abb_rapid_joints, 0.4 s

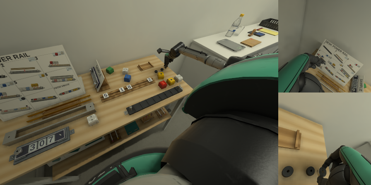R joints 37 69 -42 67 52 -47 39, 516 -614 50, 0 -1 -100, 80 -59 0, 9, tips 15 29 124, 15 64 126, 6 44 70, -9 40 62, -21 40 55. L joints 73 112 -36 123 116 -63 81, 382 328 486, 34 -75 -57, -79 -55 25, 96, tips 15 12 123, 21 -106 124, 4 -106 125, -13 -107 122, -28 -104 102. Torso joints 336. Base. Head -34 49. Camera 83 -45 537, 51 -37 -78, -57 -82 2
T_ROB_R: MoveAbsJ [37.3,68.7,-42.3,66.8,52.3,-47.2,39.3], vmax, fine, tool0;
T_ROB_R: g_MoveTo 9.2;
T_ROB_R: Set_thumb [15.1,29.5,124.0];
T_ROB_R: Set_index [15.0,63.6,125.6];
T_ROB_R: Set_middle [6.3,43.8,70.0];
T_ROB_R: Set_ring [-9.4,40.2,61.6];
T_ROB_R: Set_little [-20.6,39.8,55.2];
T_ROB_L: MoveAbsJ [73.4,111.8,-36.4,122.7,116.4,-62.5,80.8], vmax, fine, tool0;
T_ROB_L: g_MoveTo 96.0;
T_ROB_L: Set_thumb [15.0,12.0,123.1];
T_ROB_L: Set_index [21.1,-105.6,124.2];
T_ROB_L: Set_middle [4.0,-106.2,125.3];
T_ROB_L: Set_ring [-12.6,-106.9,121.5];
T_ROB_L: Set_little [-28.1,-104.4,102.2];
Set_torso [335.8];
Set_base [0.0,0.0,0.0];
Set_head [-34.5,48.9];

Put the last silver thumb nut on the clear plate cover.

T_ROB_R: MoveAbsJ [33.2,79.9,-40.4,90.3,55.2,-52.4,45.4], vmax, fine, tool0;
T_ROB_R: g_MoveTo 0.0;
T_ROB_R: Set_thumb [16.1,41.1,121.2];
T_ROB_R: Set_index [16.5,51.7,122.5];
T_ROB_R: Set_middle [6.3,43.9,65.2];
T_ROB_R: Set_ring [-9.5,41.1,57.2];
T_ROB_R: Set_little [-20.9,40.6,52.2];
Set_base [0.0,-0.1,0.0];
